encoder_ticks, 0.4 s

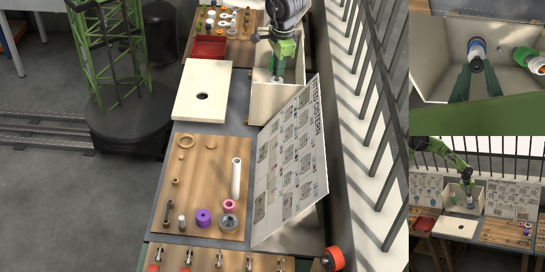R joints -10 51 96 0 33 123, 905 147 960, 0 0 -100, -92 39 0, 26. Torso joints 783. Base. Camera 1702 -682 1819, -58 39 -71, 58 82 -2
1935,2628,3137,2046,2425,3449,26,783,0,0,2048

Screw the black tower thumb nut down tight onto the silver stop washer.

1935,2628,3138,2046,2425,3455,38,783,0,0,2048
